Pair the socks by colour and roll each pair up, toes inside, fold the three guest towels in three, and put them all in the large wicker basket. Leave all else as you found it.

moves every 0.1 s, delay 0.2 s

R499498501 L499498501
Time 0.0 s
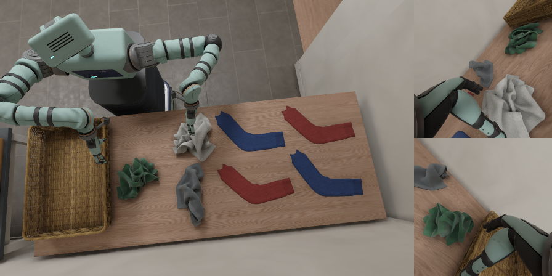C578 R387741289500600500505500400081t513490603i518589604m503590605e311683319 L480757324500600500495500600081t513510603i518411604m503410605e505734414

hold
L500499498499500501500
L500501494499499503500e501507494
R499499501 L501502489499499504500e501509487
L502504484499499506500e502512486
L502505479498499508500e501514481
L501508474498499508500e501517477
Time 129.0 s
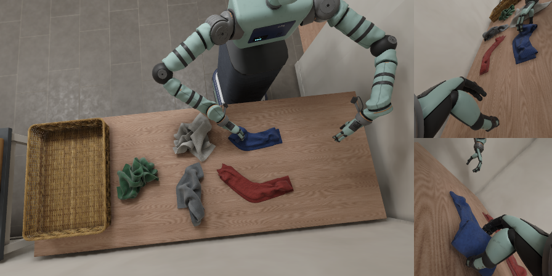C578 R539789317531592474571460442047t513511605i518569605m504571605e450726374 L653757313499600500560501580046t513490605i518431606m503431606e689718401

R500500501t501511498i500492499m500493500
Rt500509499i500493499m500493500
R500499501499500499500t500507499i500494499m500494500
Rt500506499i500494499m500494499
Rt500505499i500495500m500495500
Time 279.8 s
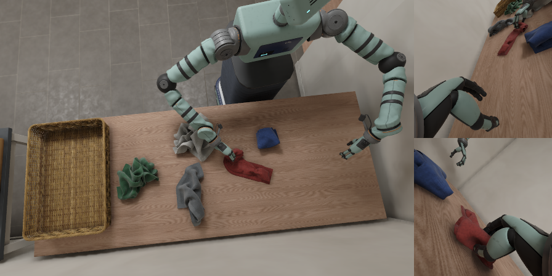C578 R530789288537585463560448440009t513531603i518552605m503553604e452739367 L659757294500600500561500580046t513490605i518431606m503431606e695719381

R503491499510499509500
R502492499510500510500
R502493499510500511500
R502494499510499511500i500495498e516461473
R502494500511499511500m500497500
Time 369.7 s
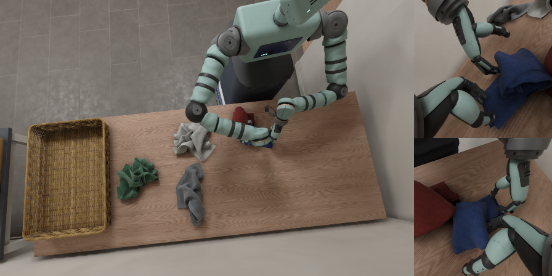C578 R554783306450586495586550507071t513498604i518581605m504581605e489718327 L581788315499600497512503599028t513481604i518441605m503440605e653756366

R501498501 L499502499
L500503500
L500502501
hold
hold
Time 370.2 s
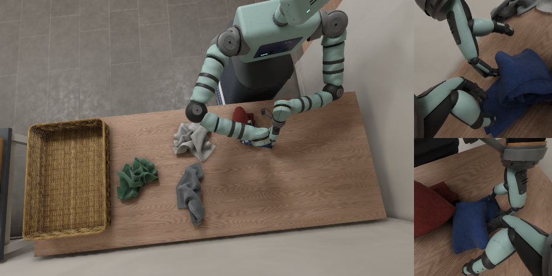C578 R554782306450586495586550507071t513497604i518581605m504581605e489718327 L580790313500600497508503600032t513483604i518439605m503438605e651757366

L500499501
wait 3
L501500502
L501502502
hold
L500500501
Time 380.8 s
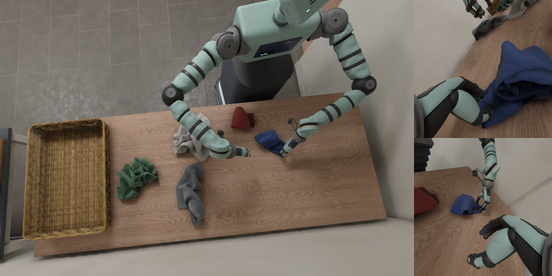C578 R537765290500600501600500491043t513511605i517567605m504568605e464716343 L599791299498600496554504584020t513474603i517441605m503441605e671731361

L502502502t501494499i500506498m500503499
Lt501490498i500508498m500504499
L501501501t501489497i500508498m500505499
Lt501488496i500508498m500505499
L500501500t501490496i500507498m500505499
Lt501490497i500507498
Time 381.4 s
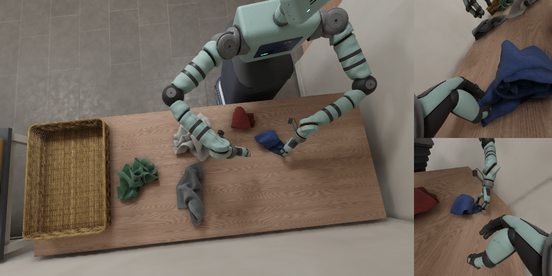C578 R537765290500600501600500491043t513511605i517567605m504568605e464716343 L599792299498600496554504584005t514465601i518449603m503446604e671731361

Li499507498m500504499
Lt501491497
L501501501t500494498i500506499m500503500
L500502501t500498499i500504499m500501500
Lt500497499i500505499
Lt501493498i500507498m500503499
Lt501490497i500509498m501504499
L501501501t501489496i500510497
Lt501488495m500505498
Lt501487495i499511496
Lm500505498
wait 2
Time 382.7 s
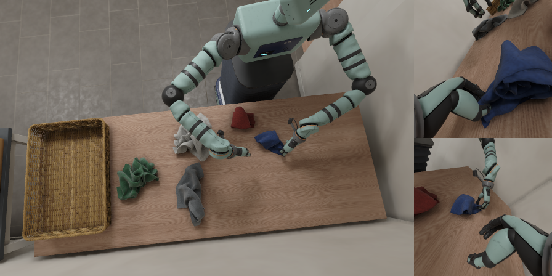C578 R537765290500600501600500491043t513511605i517567605m504568605e464716343 L599792299498600496555504584002t514464602i517449605m503450604e671731361

Lm500505498
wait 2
L501499501500499500500
L502497501i500512496
L503493500500498500500
L503489500500497500500t501487494m501505498
L503488500500497500500t501486494
L503488499500498500500
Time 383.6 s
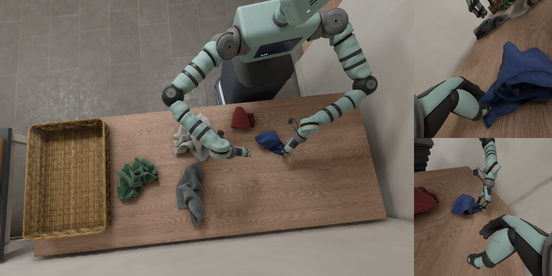C578 R537765290500600501600500491043t513511605i517567605m504568605e464716343 L600789298498600496552504585002t514465603i518450605m503450604e672729362

L503488499500498500500m500505498
L502488500501497501500
L503488500501497500500
L503489500500498500500
L502490500500498500500
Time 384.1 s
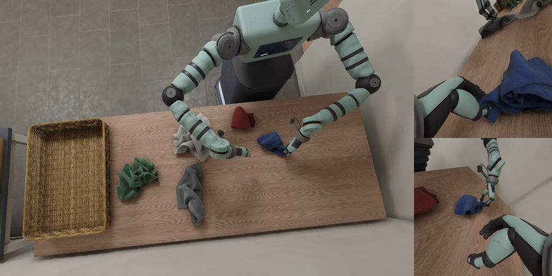C578 R537765290500600501600500491043t513511605i517567605m504568605e464716343 L601783297498600497547503588002t514465603i518450605m504450604e673726361

L502492500
Lm500505498
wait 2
Li499512495
hold
L500497501500499500500
L500494501499498501500
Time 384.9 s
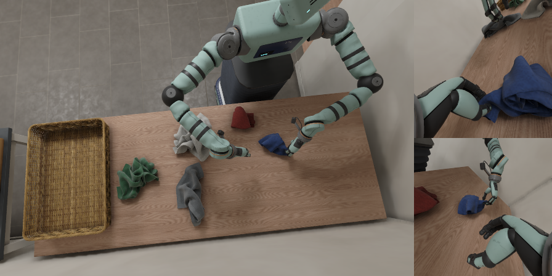C578 R537765290500600501600500491043t513511605i517567605m504568605e464716343 L602781297498600497546503589002t514465603i518450605m503451604e673724361

L499489502499497501500
L498485502499496500500
L497482502498496501500
L497481502498495501500
L498481502498495501500
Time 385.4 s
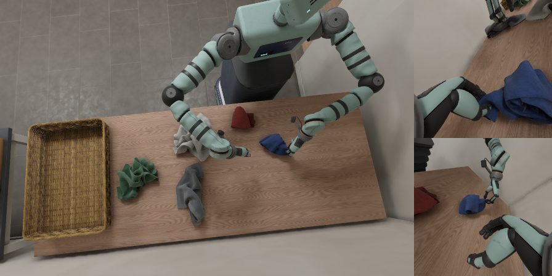C578 R537765290500600501600500491043t513511605i517567605m504568605e464716343 L601776297498600496541505591002t514465603i518450605m503450604e673722361

L498481502498495501500
L497481502498495500500
L497481502498496500500
L496482502498496501500
L497482501498496501500
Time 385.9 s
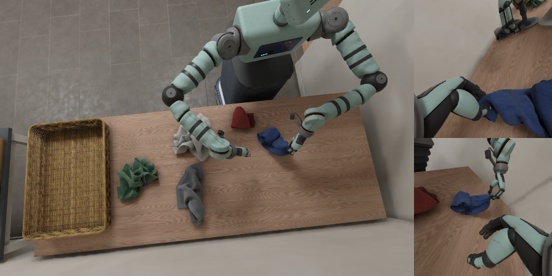C578 R537765290500600501600500491043t513511605i517567605m504568605e464716343 L599766297497600492532509594002t514465603i518450605m503450604e673717360

L497482502498496501500
L497481502498496501500
L497481501497496501500
L497482501497496500500
L496481501497496500500
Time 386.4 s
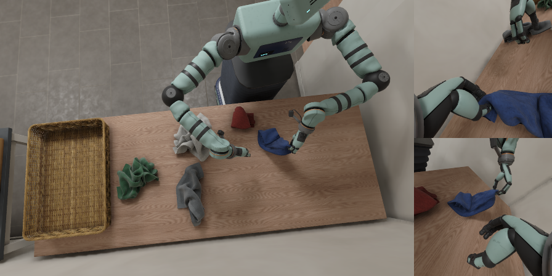C578 R537765290500600501600500491043t513511605i517567605m504568605e464716343 L597757297496599487525513596002t514465603i518450605m503450604e672713358

L496481502497496501500e495488497
L496482502498496501500
L497482501498496500500
L497481501497496500500
L496481502497496501500
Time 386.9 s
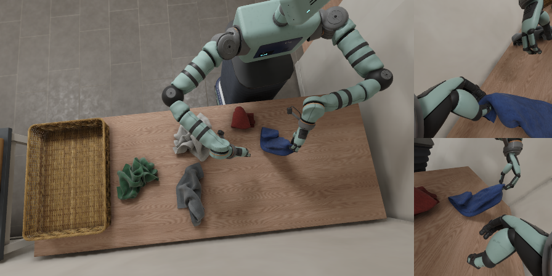C578 R537765290500600501600500491043t513511605i517567605m504568605e464716343 L594747297496598482517518597002t514465603i518450605m503450604e669706357

L496482502497497501500
L496482501496497500500
L496481501496496500500
L497481501497496501500
L497482501497497501500
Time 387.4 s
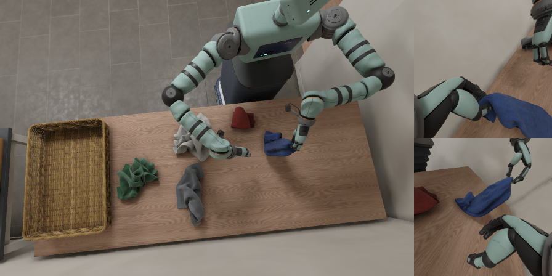C578 R537765290500600501600500491043t513511605i517567605m504568605e464716343 L592738297497597476510524597002t514465603i518450605m503450604e666701356

L496482501496497500500
L496483501496497500500
L497486501
L499490501498499500500
L500495501499499500500
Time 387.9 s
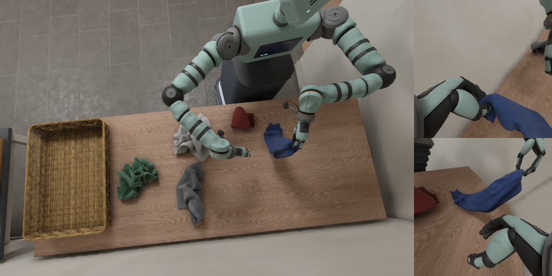C578 R537765290500600501600500491043t513511605i517567605m504568605e464716343 L589729297498595470504530595002t514465603i518450605m503450604e663696355

hold
hold
hold
hold
L501498502
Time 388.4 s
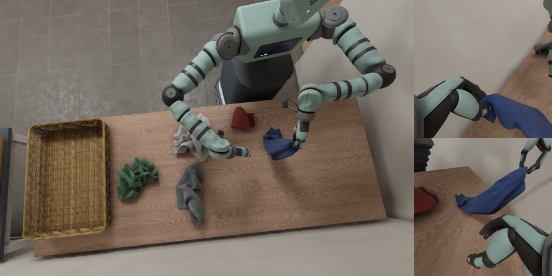C578 R537765290500600501600500491043t513511605i517567605m504568605e464716343 L589727296499595469503531595002t513465603i518450605m503450604e662695355

L502498502
hold
hold
hold
hold
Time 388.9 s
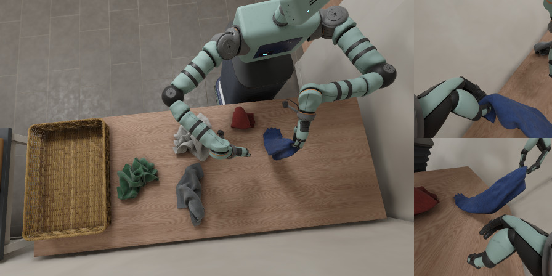C578 R537765290500600501600500491043t513511605i517567605m504568605e464716343 L589727296499595469503531595002t513465603i518450605m503450604e663695355

hold
hold
hold
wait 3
R499498503499501500500 L501494502
R497497504499502499500 L500488503499500500500
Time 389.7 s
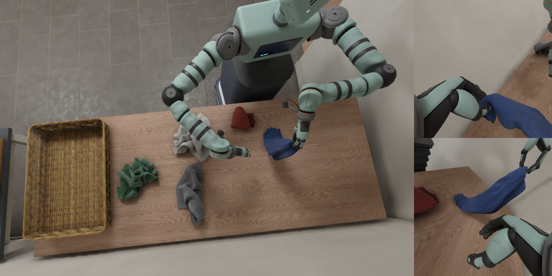C578 R537765290500600501600500491043t513511605i517567605m504568605e464716343 L589727296499595469503531595002t513465603i518450605m503450604e663695355

R494495506500503499500 L500482504499501500500
R492495507500504499500 L499479504499501500500
R492495507499504498500 L499478503499501500500
R492495507499504498500 L498478502498501500500
R492495507499504499500 L498480502499501500500
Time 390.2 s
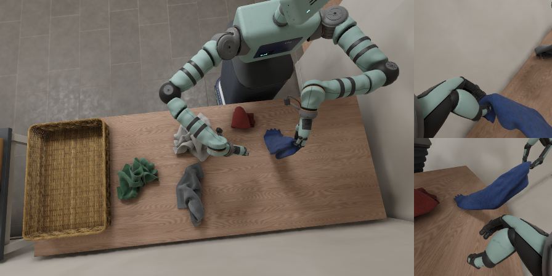C578 R534763292502600500599498485043t513511605i517567605m504568605e460714348 L589719297498595468504532595002t514465603i518450605m503450604e662691356

R492495507500504499500 L497482502499501500500
R492495507500504498500 L497484502499502501500
R493496507499504498500 L496485502
R493496507499504499500 L496488502499501500500
R493496507500503499500 L496490501499502500500
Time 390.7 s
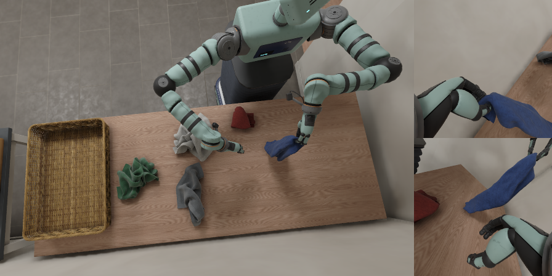C578 R529762295506600498597494478043t513511605i517567605m504568605e455710354 L587710298497594466507534594002t514465603i518450605m503450604e661686357

R493496507500503499500 L495492501
R493496507500504499500 L494493500500501500500
R494496507500504498500 L493494499500502500500
R494497508500503498500 L491494499
R494497507499503499500 L489495498500501500500
